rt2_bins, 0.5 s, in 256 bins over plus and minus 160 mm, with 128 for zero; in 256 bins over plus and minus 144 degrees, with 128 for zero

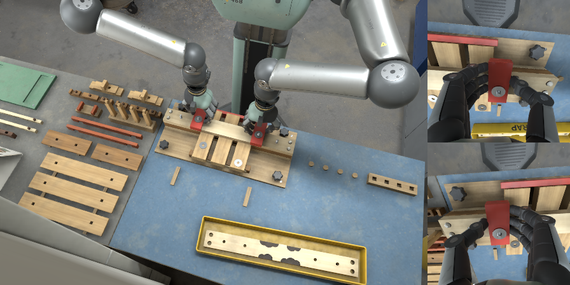R 346 -120 85, -1 0 -100, -1 100 0, 35, tips 0 -27 144, 23 26 146, 0 26 146, -23 25 147. L 346 94 85, 1 0 -100, 0 100 0, 35, tips 0 28 144, 23 -25 147, 0 -25 146, -23 -25 147. Base. Camera 898 126 1064, -42 -15 -90, -29 96 -3

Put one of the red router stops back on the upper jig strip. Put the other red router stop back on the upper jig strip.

0 128 128 124 128 128 128 215 128 126 129 128 128 128 128 128 128 128 129 129 128 128 124 128 128 128 213 128 129 129 128 128 128 128 127 128 128 128 128 128 128 128
